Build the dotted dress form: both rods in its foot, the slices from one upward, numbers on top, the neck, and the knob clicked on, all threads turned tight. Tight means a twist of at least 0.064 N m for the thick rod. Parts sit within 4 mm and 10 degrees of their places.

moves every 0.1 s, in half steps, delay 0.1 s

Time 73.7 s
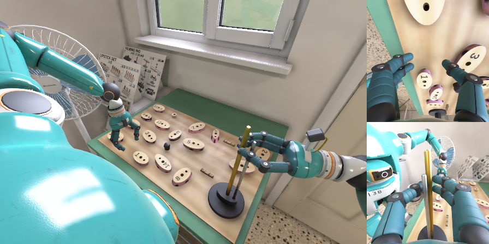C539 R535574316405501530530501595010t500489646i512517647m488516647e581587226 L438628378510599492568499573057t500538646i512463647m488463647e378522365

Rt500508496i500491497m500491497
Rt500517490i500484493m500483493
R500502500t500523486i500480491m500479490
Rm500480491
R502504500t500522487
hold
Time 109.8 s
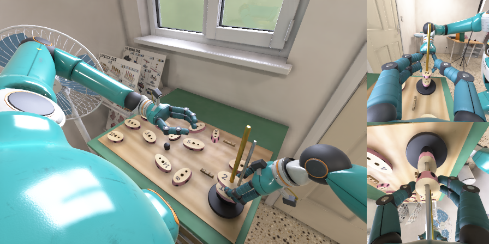C539 R536614315456584532440499420043t500469646i512527645m488531646e591562227 L502576341581500442442501419026t500522646i512479647m488479646e392536377

R500540500t500502500i500499500m500498500
R500520500t500499500i500501500m500501500
R500506500t500498500i500502500m500502500
Rt500497500i500503500m500503500
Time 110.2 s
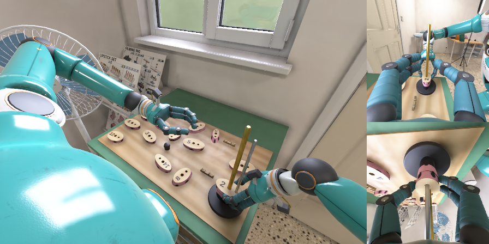C539 R536621315456584532440499420046t500467646i512528646m488532647e590567226 L502576341581500442442501419026t500522646i512479647m488479646e392536377

Rt500496500i500504500m500504500
Rt500495500i500507501m500504500
Ri500507501
hold
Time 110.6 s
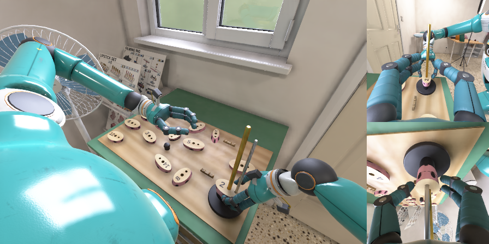C539 R536621315456584532440499420055t500463646i512534646m488536647e590567226 L502576341581500442442501419026t500522646i512479647m488479646e392536377

R502500500 L500500502502502500500t500503499i500497499m500497500
R512498491 L496504506504510502500t500512499i500488499m500488500
R525498483t500496500i500504500m500504500 L493510514508522508500t500518500i500481500m500482500
R543492476500498496500i500505500m500505500 L485518527515542513500t500515500
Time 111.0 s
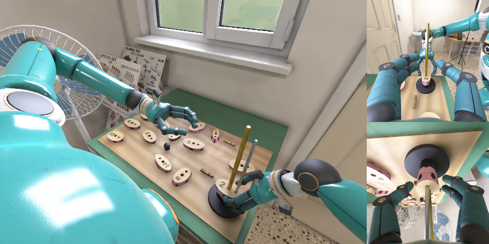C539 R538621314457584532440499420058t500462646i512537647m488537647e590567225 L501576342578502437437503422040t500529645i512472646m488472647e392536377

R557486477498494492500 L480526537523560517500i500491500m500491500
R554476507493488486500 L476532545529568521500
R542468544489484483500e505470568 L476534545533570518500
R528478575489482479500t500499500e495476604 L474536545537574514500
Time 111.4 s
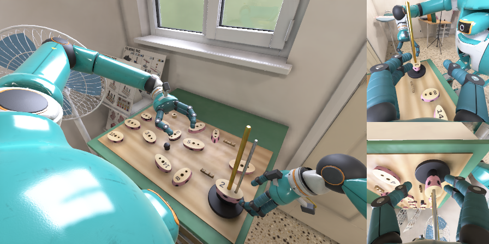C539 R549617313461588527445501417066t500458646i512541647m488541647e591562222 L496583350542525413410504457063t500541645i512460647m488461647e403537382

R520502587489480477500 L474536543537574510500
R519530589487480477500 L476532539536574504500
R517554589487480477500 L474532535538576498500
R516554587489482477500 L474532535538576492500
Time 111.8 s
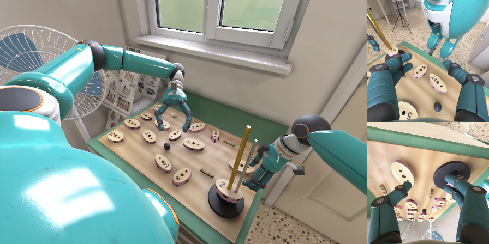C539 R555620331474596513458501409067t500457646i512541647m488542647e587560247 L489591359491550414401502511063t500541645i512460647m488460647e424540386

R516546581491484478500 L472532533535574488500e552486497
R513532561495488482500 L470534534531574482500e530480496
R508518542497492488500 L470534534529576479500e510482497
R505508520 L470532532527574475500
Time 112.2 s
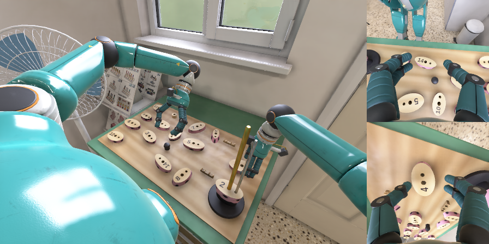C539 R558629346486599505469500405067t500457646i512541647m488542647e576561268 L481599368458572445422502562063t500541645i512460647m488460647e436537386

L468532532523572471500
L466534532518572469500
L462536534514574467500
L462536534510572465500
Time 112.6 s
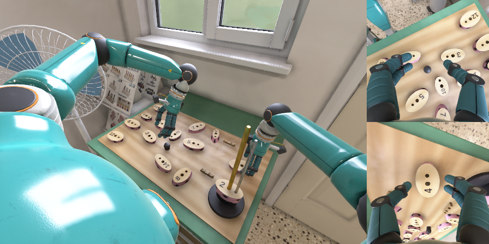C539 R559629348488599504470500405067t500457646i512541647m488542647e574561271 L474607376456588484467501594063t500541645i512460647m488460647e430535386

L460536536504572464500
L460536538498572464500
L462536538494572464500
L462540538490572466500
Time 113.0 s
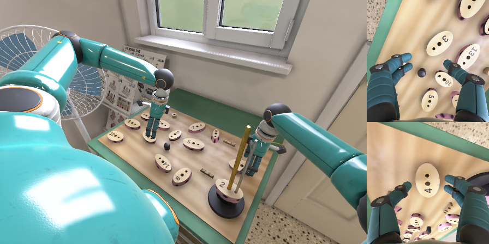C539 R559629348488599504470500405067t500457646i512541647m488542647e574561271 L466615385478597504522500598063t500541645i512460647m488460647e411533384

L464542536484572469500
L468542536480568471500
L470538534481564475500
L477530527485550481500
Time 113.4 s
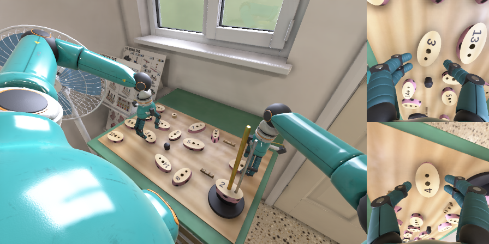C539 R559629348488599505470501405067t500457646i512541647m488542647e574561271 L459624393502600498568501573063t500541645i512460647m488460647e395531378

L485520519489532487500
L492510508496516494500
L498502502500506498500
hold
